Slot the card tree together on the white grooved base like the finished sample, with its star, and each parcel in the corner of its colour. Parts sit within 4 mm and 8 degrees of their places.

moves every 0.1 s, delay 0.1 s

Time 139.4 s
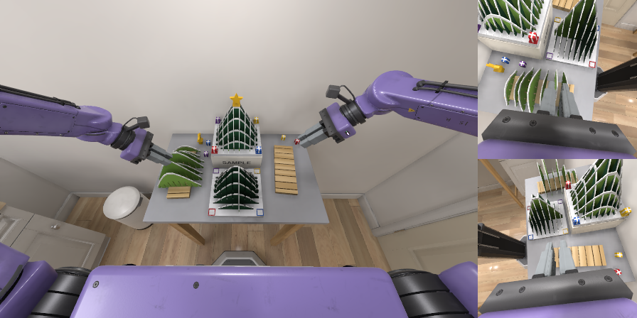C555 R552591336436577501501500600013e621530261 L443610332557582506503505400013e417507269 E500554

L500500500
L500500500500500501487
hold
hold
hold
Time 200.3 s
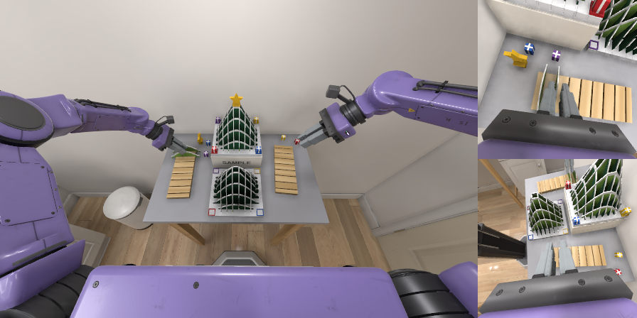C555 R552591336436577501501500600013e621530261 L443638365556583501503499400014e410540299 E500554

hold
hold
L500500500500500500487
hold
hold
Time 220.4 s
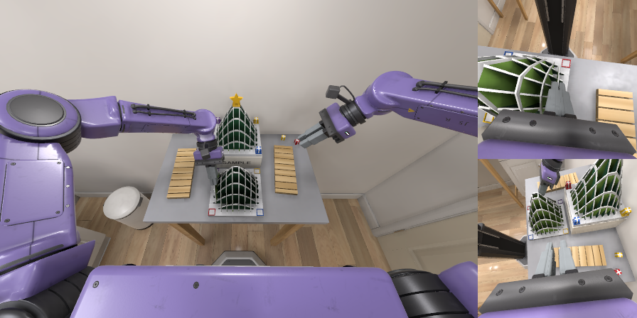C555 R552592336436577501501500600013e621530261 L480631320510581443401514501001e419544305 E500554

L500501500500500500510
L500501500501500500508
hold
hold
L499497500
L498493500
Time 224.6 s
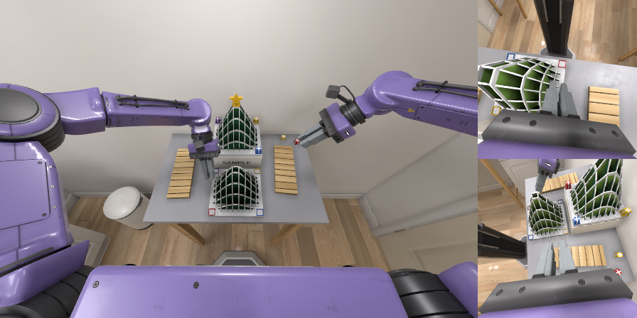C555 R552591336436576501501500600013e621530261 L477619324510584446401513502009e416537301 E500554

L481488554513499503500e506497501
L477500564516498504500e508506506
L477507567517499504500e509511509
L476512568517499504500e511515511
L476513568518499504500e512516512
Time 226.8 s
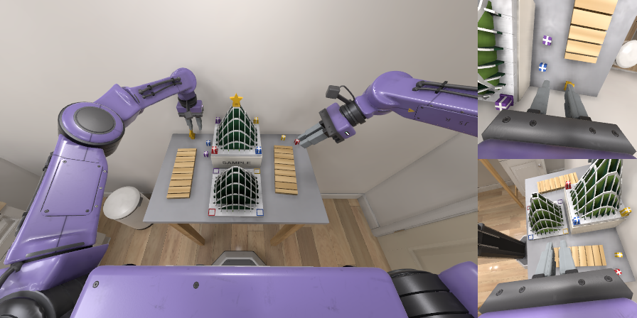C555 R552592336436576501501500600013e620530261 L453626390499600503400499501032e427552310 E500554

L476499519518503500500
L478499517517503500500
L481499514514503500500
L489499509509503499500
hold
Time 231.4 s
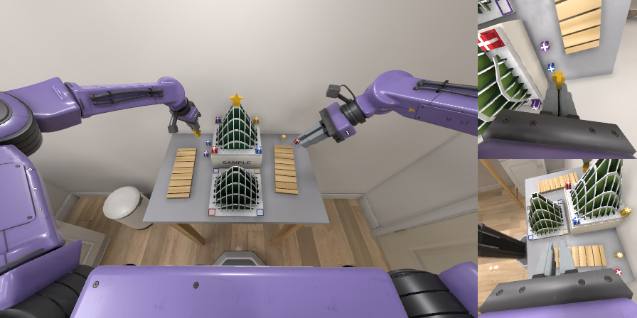C555 R552591336436576501501500600013e621530261 L460616377513596526412499547007e407536296 E500554

L530473460499523499500e487492487
L530473461499523500500e489493488
L530474460499523500500
L530474460499523500500
L530473460500523500500
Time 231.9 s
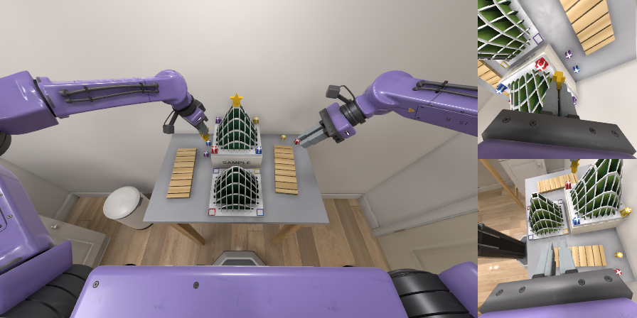C555 R552591336436577501501500600013e621530261 L473605360521596520433500574007e403533291 E500554

L530473460500523500500
L530473461500523500500
L529473461499523500500e501494497
L529473460499522500500e502495498
L529474460499522500500
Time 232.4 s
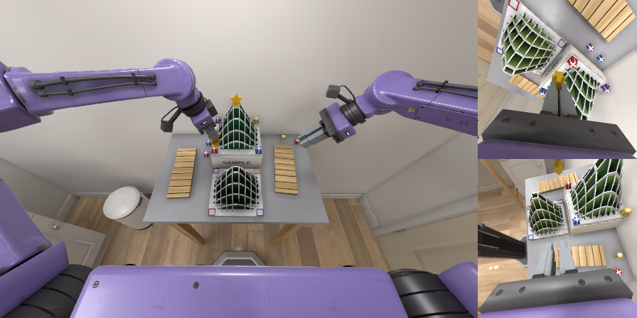C555 R552591336436577501501500600013e621530261 L485593343526596512462499592007e403529288 E500554

L529475460499522499500
L529480461499523499500
L527489463499521499500
L521508471500517500500
L515525480500511500500
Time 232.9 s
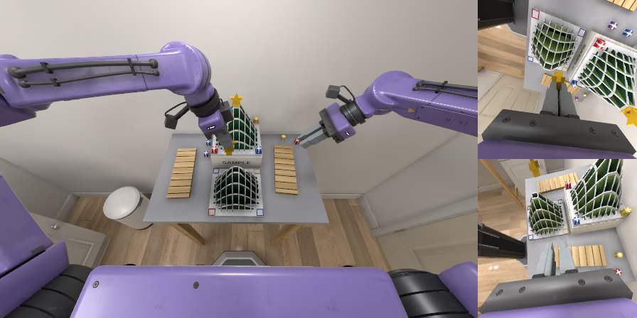C555 R552591336436576501501500600013e621530261 L498585326529596502494500600007e406527288 E500554

L507532490500506500500
L503529496e500511509
L500517499
hold
hold
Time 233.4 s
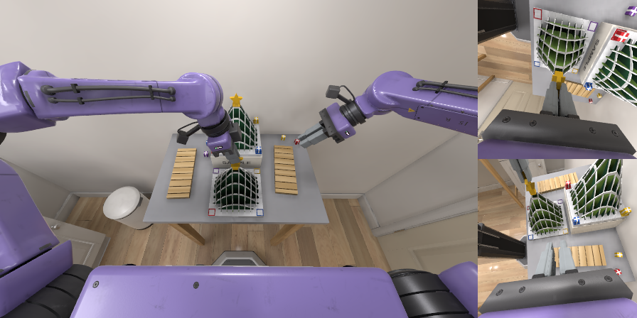C555 R552591336436577501501500600013e621530261 L500595322529596499501500600007e407530291 E500554

hold
L500500500
hold
hold
L500501500
L500502499
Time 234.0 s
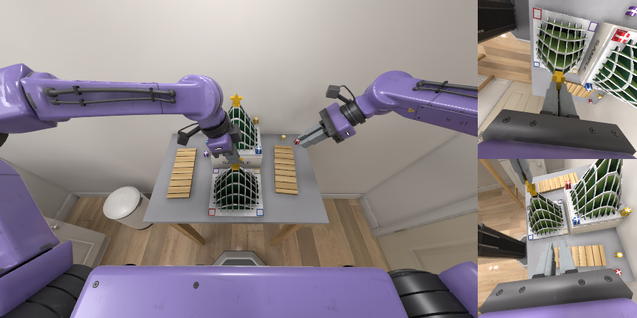C555 R552591336436576501501500600013e621530261 L500595322529596499501500600007e407530291 E500554

L500504499
L499506499
L499506500
L499506500
L500506500
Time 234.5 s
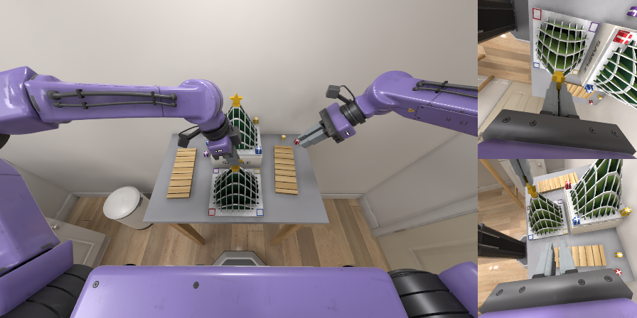C555 R552591336436576501501500600013e621530261 L500598321529596499501500600007e407530292 E500554

L500506500
L500506500500500501500
L500506500
L500506500
L500506500
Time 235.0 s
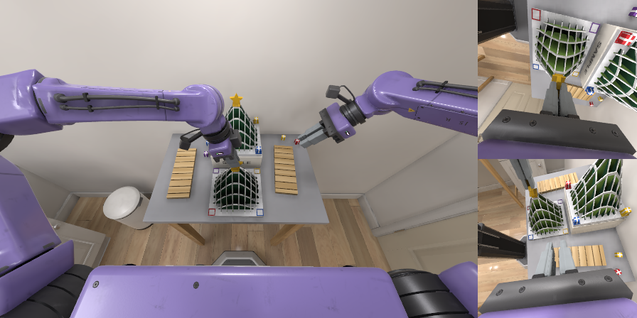C555 R552591336436576501501500600013e621530261 L500600321528596499501500600007e407531293 E500554

L500506500
L500506500
hold
L500502500
hold
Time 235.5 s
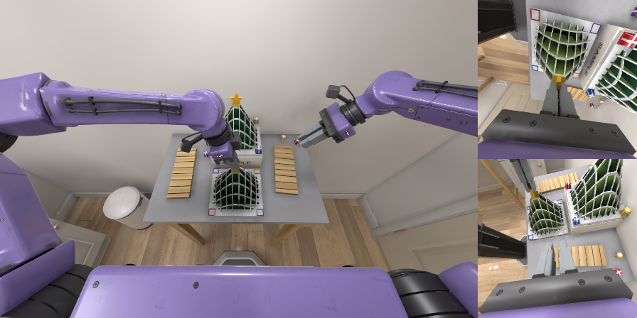C555 R552591336436576501501500600013e621530261 L500602322528596499501500600007e408531293 E500554

hold
L500501499500500500515
hold
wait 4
L500484500
L499469501
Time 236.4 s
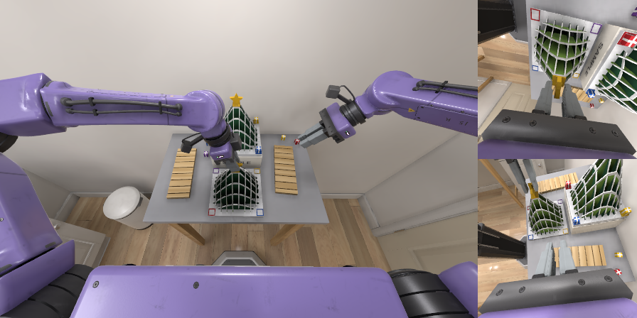C555 R552591336436576501501500600013e621530261 L500603321528596499501500600022e408531293 E500554

L495458506e495492490
L490462512500501500500
L481482524
L473506535500501500518
L468527543500501500500
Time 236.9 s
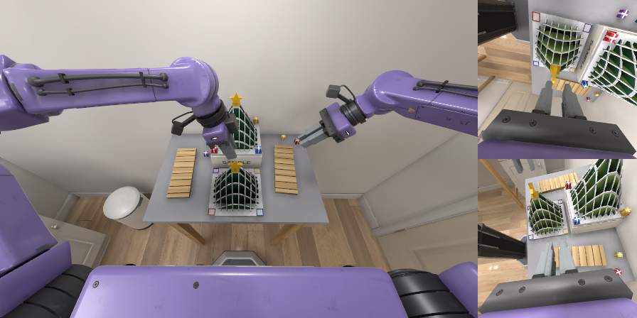C554 R552591336436576501501500600013e620530261 L497589325528596500502500600022e406529290 E500554

L465536546500501500500
L465540546500501500500
L465540546500501500500e492530512
L465541546
L465541546501501500500
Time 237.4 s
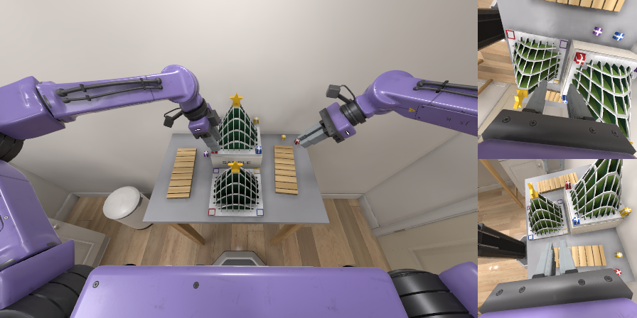C555 R552591336436577501501500600013e621530261 L483603345529596498504501600040e402540294 E500554

L465542545501501500500
L467543544
L472548537501501500500
L478553529e508531514
L487549518e506527510
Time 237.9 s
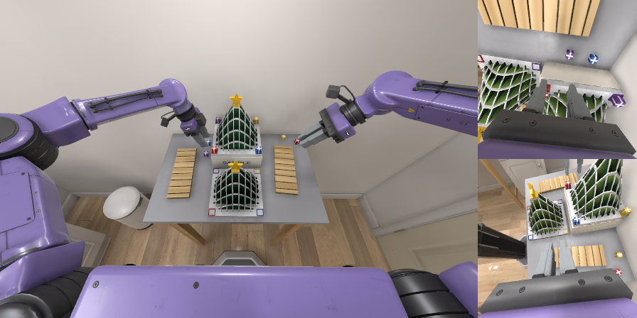C555 R552591336436577501501500600013e621530261 L468624365529596497506501600040e403555301 E500554

L493538510e504522507
L498521503
L500509500
hold
hold
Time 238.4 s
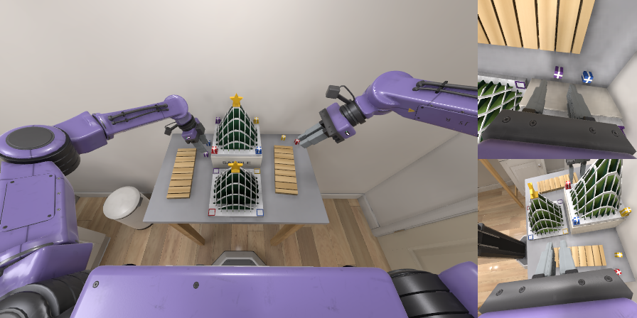C555 R552592336436577501501500600013e621530261 L465637369529596498506500600040e404560303 E500554

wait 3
L500500500
hold
hold
L501510500
L502520500499501500500
L502527500
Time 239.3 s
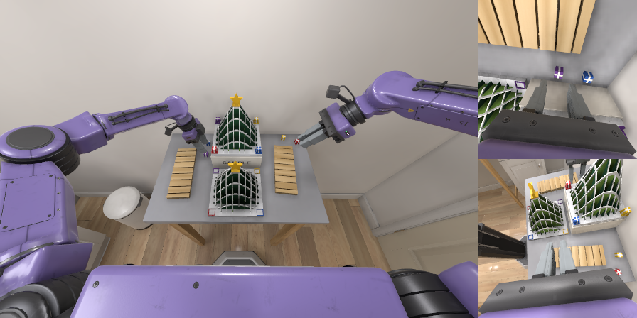C555 R552591336436577501501500600013e621530261 L465638369529596498506500600040e405562303 E500554

L501526500
L500522500
L500517499
L500510500
L500504500
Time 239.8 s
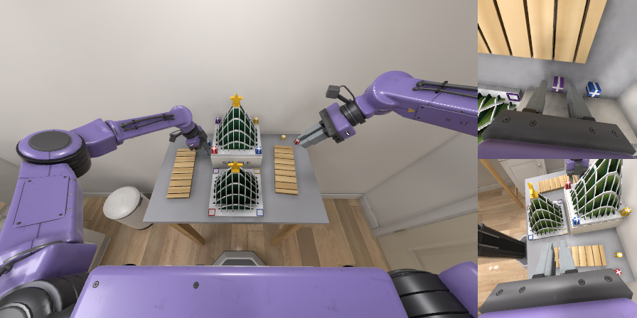C555 R552592336436577501501500600013e621530261 L466648369529596497507501600040e407565305 E500554

hold
hold
L500500500501500500475
hold
L500500500500500500500
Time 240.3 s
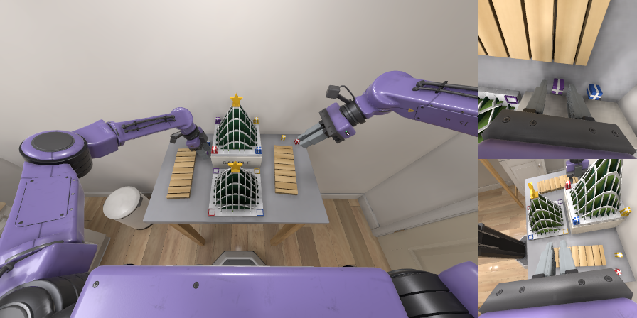C555 R552592336436576501501500600013e621530261 L466649369529596498507500600018e407566305 E500554

hold
hold
L500500500500500500496
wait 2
L499487500
L500472500e495487496
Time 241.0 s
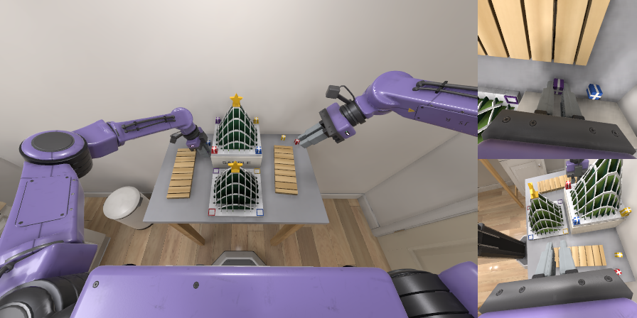C555 R552591336436576501501500600013e621530261 L466649369529596497507501600018e407566305 E500554

L501452499500497500500e492477493
L503443496500494500500e491472491
L504443493499487501500e491470489
L506453491499482501500
L507465489498478501500
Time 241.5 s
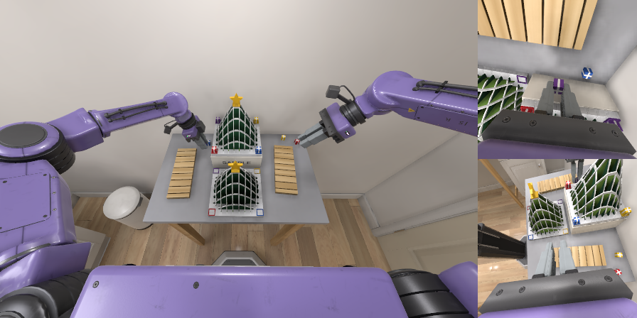C555 R552591336436576501501500600013e621530261 L466631368529596500500500600018e403556302 E500554

L507474489498477501500
L507480489498476501500
L507484489499476501500
L507487489499476501500
L507489488498477502500e502482493
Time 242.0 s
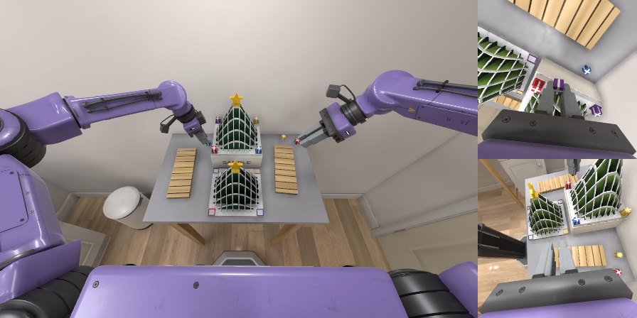C555 R552591336436576501501500600013e621530261 L470618363525596509462502592018e402543296 E500554

L507491488498477502500
L507492488498477502500
L506493489499476501500
L506494488499476501500
L506495488499476501500
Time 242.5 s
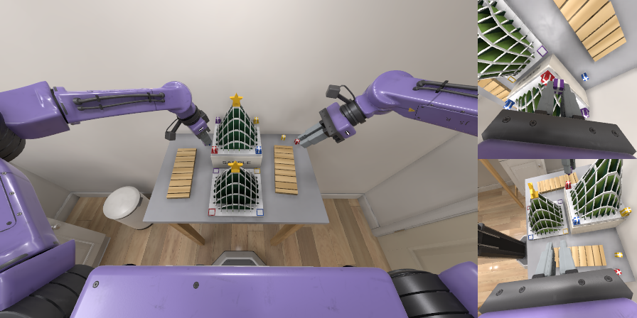C555 R552591336436577501501500600013e621530261 L472614358519597515432502573018e405535293 E500554

L506496488498477501500e512481495
L507498488499476501500e513482496
L507500488499476501500e515483497
L506503488499476502500e518483497
L506505488498477502500
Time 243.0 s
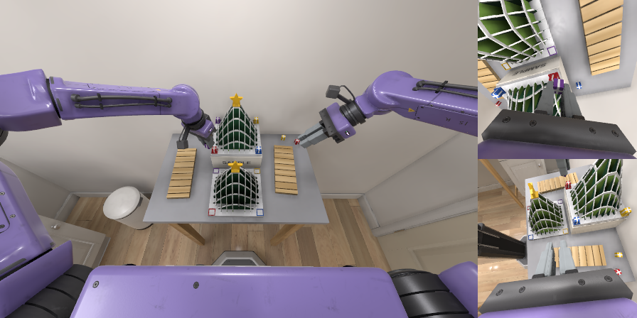C555 R552592336436577501501500600013e621530261 L475613352511598519410502544018e411527291 E500554

L506510487498477502500
L506516487499477501500
L506529488499478501500
L505543490499481501500e529502513
L503555493499487500500e527512520
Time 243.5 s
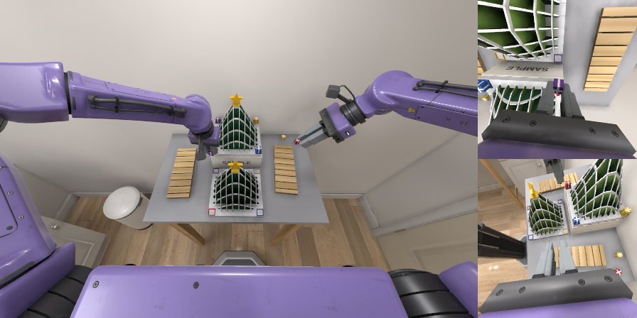C555 R552591336436577501501500600013e621530261 L478621347502598519401500510018e423522293 E500554

L502559497e522520522
L500551499e517520519
L500537500e512516514
L500519499e507509508
L500508499e503504504
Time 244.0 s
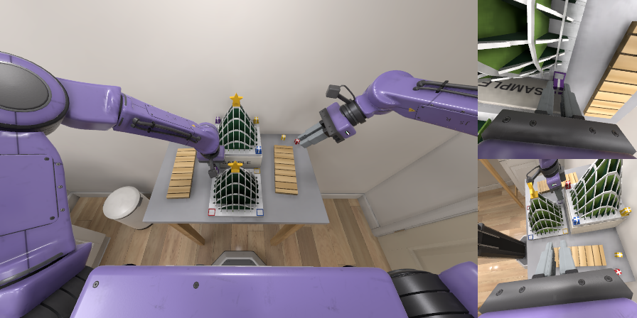C555 R552591336436577501501500600013e621529261 L478642346500598518400500502018e430529300 E500554

Le501501501
hold
hold
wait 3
L499501500500500501500
L498503500
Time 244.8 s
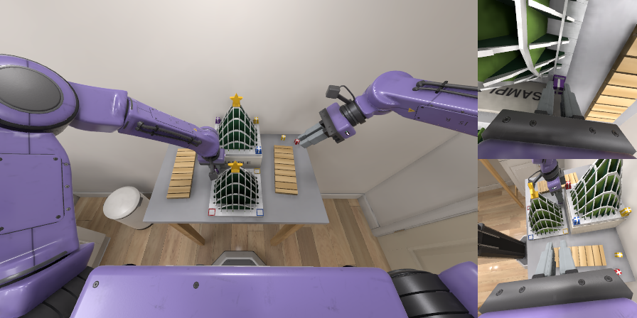C555 R552591336436576501501500600013e621530261 L478643346500598519400500502018e430530301 E500554

L499505500
L499505501
L500503502
L500501502503500500500
L500501500507500500500
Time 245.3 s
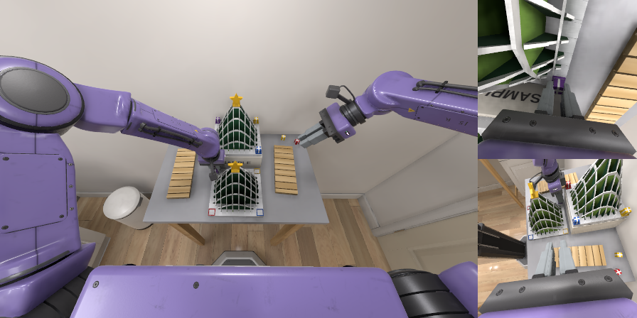C555 R552591336436577501501500600013e621530261 L478645346499598519400499502018e431530301 E500554

L500501499509500500500
L500502499508500500500e515490495
L500502499505500500500
hold
hold
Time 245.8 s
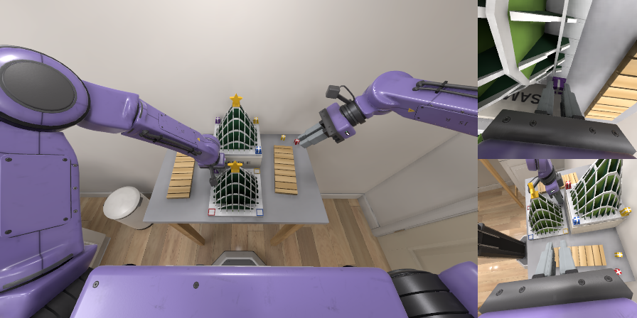C555 R552592336436576501501500600013e621530261 L478646346500596529400499502018e437526299 E500554

L500501500500500500500
hold
L500501500
hold
L500501500500500500510
L500501500500500500506
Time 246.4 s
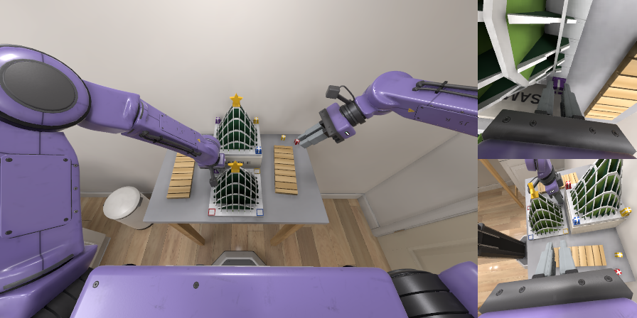C555 R552592336436576501501500600013e621530261 L478646346500596529400499502028e437526299 E500554

hold
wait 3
L500485500
L500469500
L499449501500501500500e473480479
L498440502500504500500e466481476
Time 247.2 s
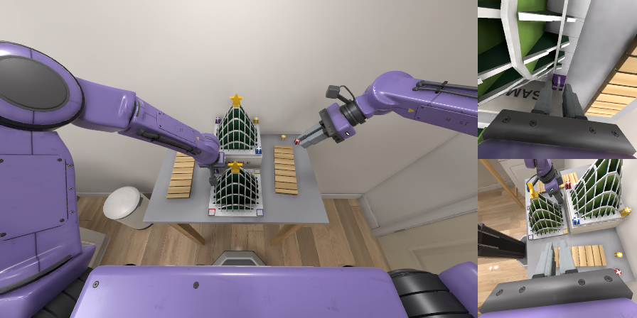C555 R552592336436576501501500600013e621530261 L478640346500596529400499502024e433522295 E500554

L497438508499509501500e460488479
L496444514498515501516
L495458520498520502500
L494471522498523502500
L494484522498523502500
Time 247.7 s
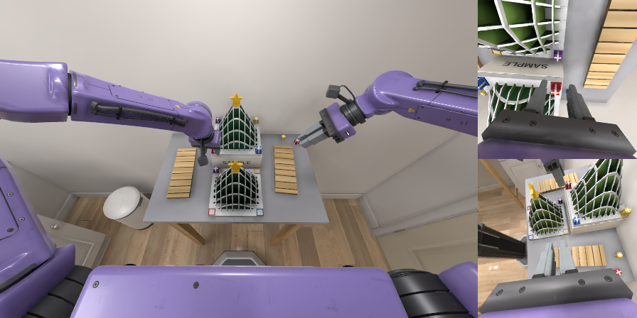C555 R552591336436576501501500600013e621530261 L477617350503596528401498517040e420520290 E500554

L494490521498523502500
L494496521498523502500
L493499521498523502500e486524512
L494502521498523501500
L493504521499523501500
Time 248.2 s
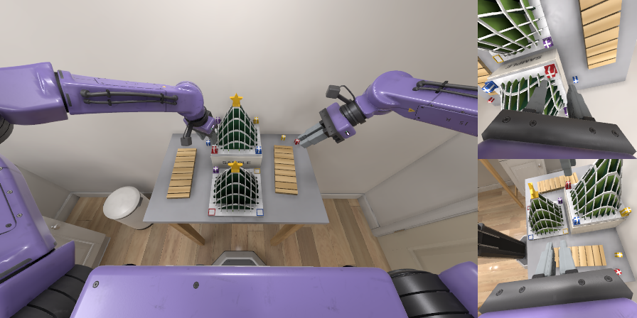C555 R552591336436576501501500600013e621530261 L474612360510597522416497553040e411530295 E500554

L493506521499524502500
L494507520499523502500
L494508520498523502500
L494509520498523501500
L493511521499524502500
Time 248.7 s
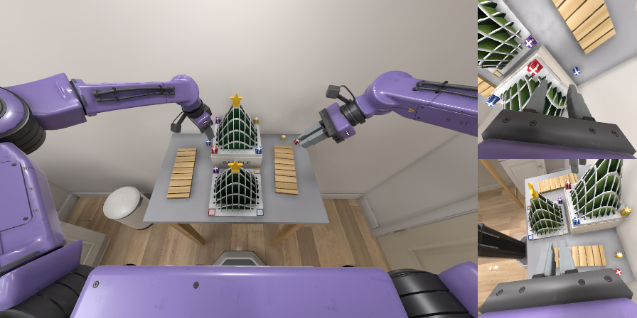C555 R552591336436577501501500600013e621530261 L472615368514598515437497577040e411538299 E500554

L493512521499523502500
L493512520499523502500e509525514
L493513520498523502500
L493516520498523502500
L493520520499523501500
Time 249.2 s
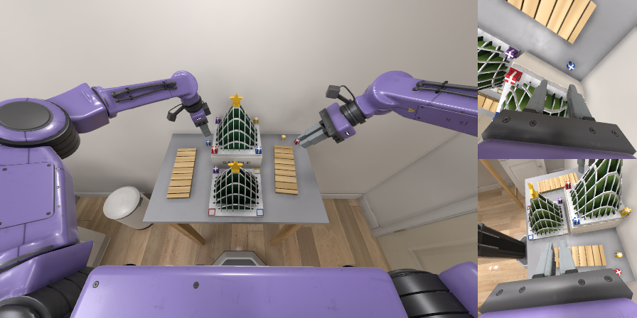C555 R552591336436577501501500600013e621530261 L469621378515599506472499596040e416551306 E500554

L493528520499522501500
L493535519499521501500
L495537514499515502500
L497532508500509501500
L499520503
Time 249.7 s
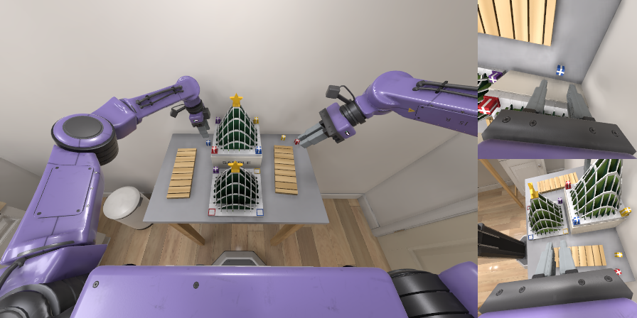C555 R552591336436577501501500600013e621530261 L466634386515599499501501600040e426563311 E500554

hold
hold
hold
hold
hold
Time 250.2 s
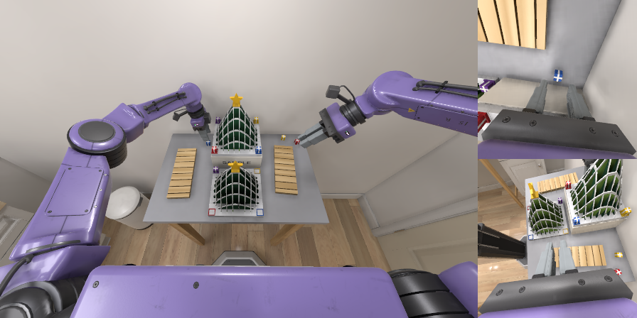C555 R552591336436576501501500600013e621530261 L466637387514599499503500600040e426564312 E500554

hold
hold
L502510500
L503520500
L503528500
L501527500
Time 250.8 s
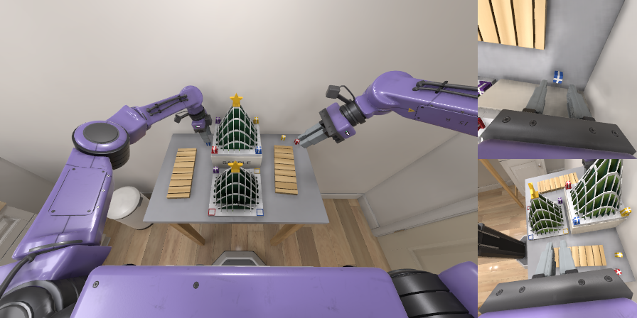C555 R552591336436576501501500600013e621530261 L467643387514599499503500600040e428567312 E500554

L500522500
L500517499
L500510500
hold
hold
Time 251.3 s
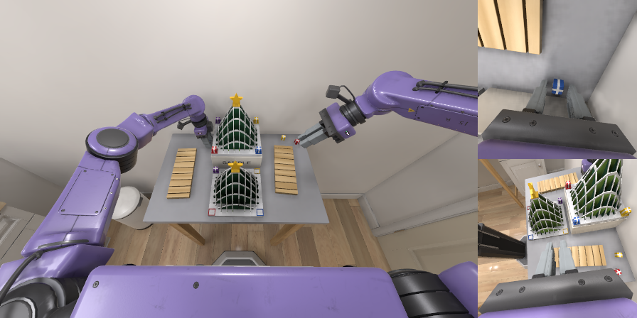C555 R552591336436577501501500600013e621530261 L467650387514599499503500600040e429571312 E500554

hold
L500500499500500500475
hold
hold
hold
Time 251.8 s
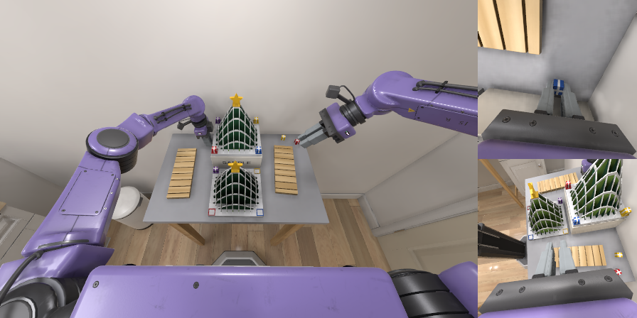C555 R552591336436576501501500600013e621530261 L467650387514599499503500600018e429571312 E500554

hold
L500500500500500500496
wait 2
L500487500e495497498
Re499499500 L500474500e493489499
L500455500e490479498
L501444498
L504436494
L507435489
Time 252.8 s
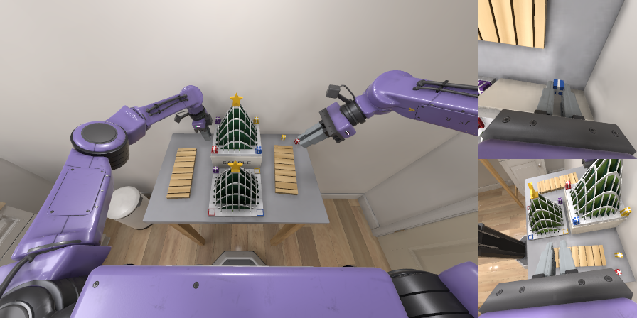C555 R552591336436576501501500600013e620529261 L467634386514599500503500600018e425561311 E500554

L513438481499500501500
L517441474499500502500
L523448465e489464487
L527455459500500502500e489467486
L531465453499500502500e491470486
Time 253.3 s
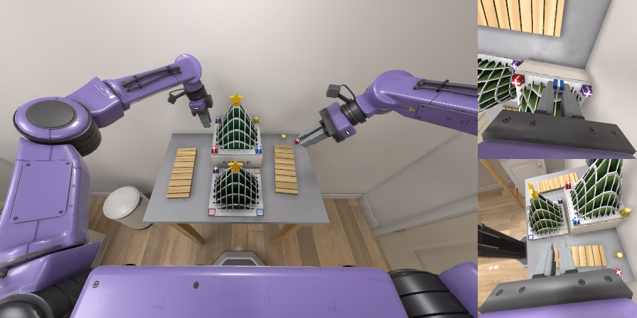C555 R552591336436576501501500600013e620529261 L473608376512599500503500600018e420545306 E500554

L534473449499500503500e496471486
L536479446499500503500e500473487
L537483445e503475488
L538485444499500502500e507476488
L538486444499500503500e511476489
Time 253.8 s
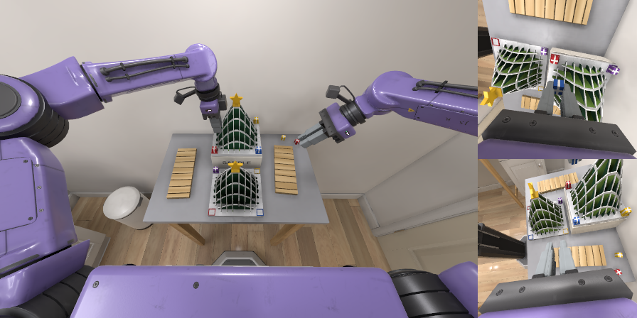C555 R552591336436576501501500600013e620529261 L488597354508600500502500600018e419533300 E500554

L538486444e515477489
L537486444499500503500e518477489
L537487444499500503500e521477488
L537487444e524477488
L538490445500500502500e526479488
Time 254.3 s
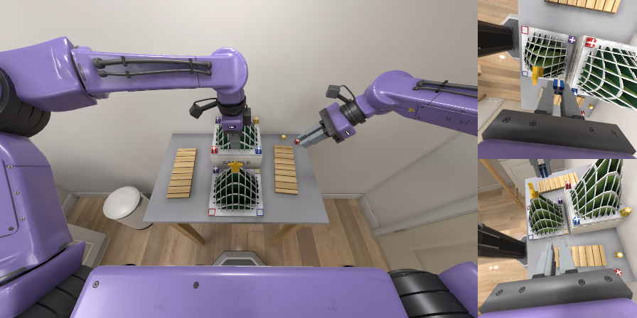C555 R552591336436576501501500600013e620529261 L504591330504600500502500600018e427522294 E500554

L537496445500499502500e529482489
L536508446499499503500e532487492
L533521450499500503500e534493496
L528538458e533501502
L522550468500500501500e531507507
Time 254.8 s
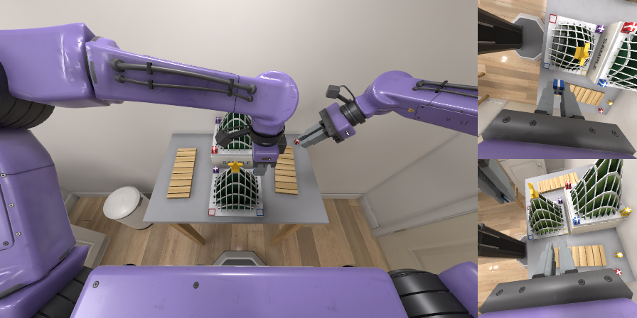C555 R552591336436577501501500600013e620529261 L519594306499600500501500600018e441517291 E500554

L514560480e527514512
L507565489e525519515
L503567496e522523516
L501567499e522525516
L500565500e523527515
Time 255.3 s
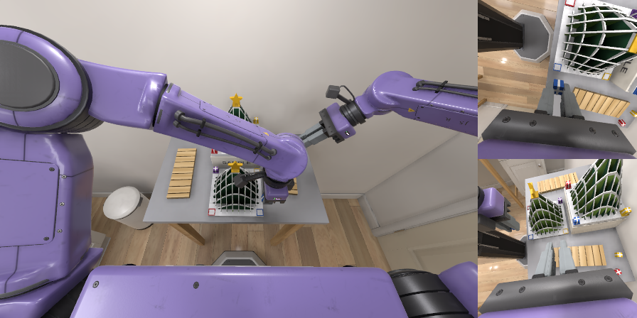C555 R552591336436577501501500600013e620529261 L524620299498600500501500600018e453525297 E500554

L500561500
L500550501
L499536501
L499519501
L499508500
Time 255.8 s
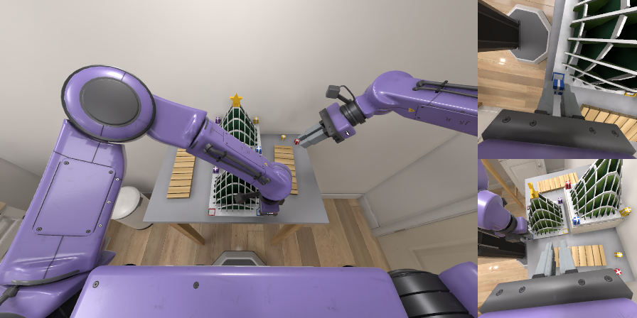C555 R552591336436577501501500600013e620529261 L524643299498600500501500600018e461534301 E500554

hold
hold
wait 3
L499501500
L498502500
L498504499
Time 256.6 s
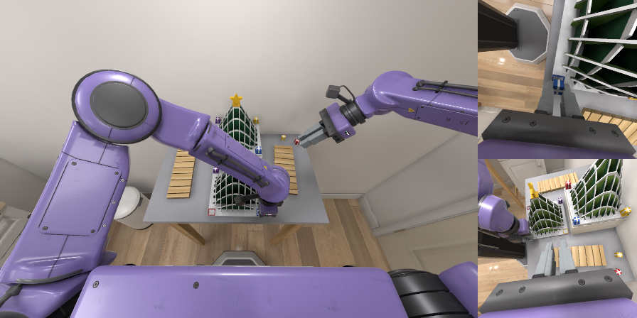C555 R552591336436576501501500600013e620529261 L524644299498600500501500600018e461534301 E500554

L499505499
L500505499
L502503500
L502502501500500496500
L501501501500500491500
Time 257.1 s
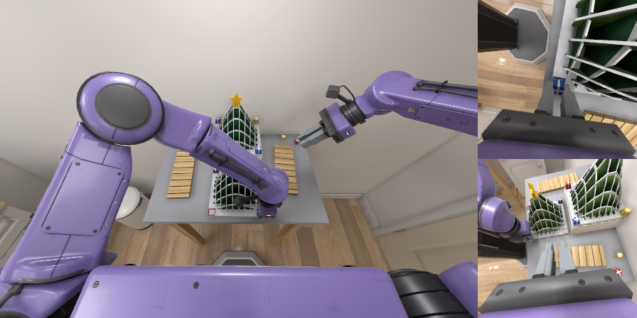C555 R552591336436576501501500600013e620529261 L524646299498600500501500600018e462535301 E500554

L499502500500500487500
L498502500500500488500e479501506
L498502499500500492500
hold
hold
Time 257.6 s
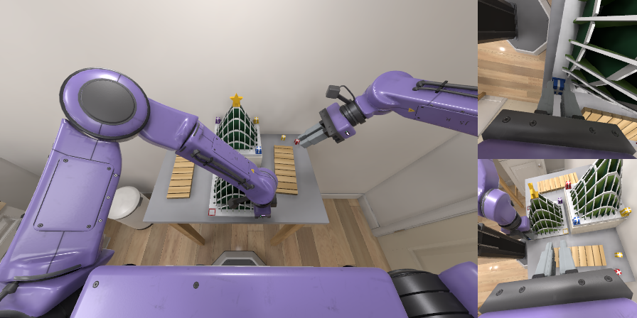C555 R552591336436576501501500600013e621529261 L524646299514599500501500600018e455534303 E500554

hold
L500501500499500500510
L500501500499500500506
hold
hold
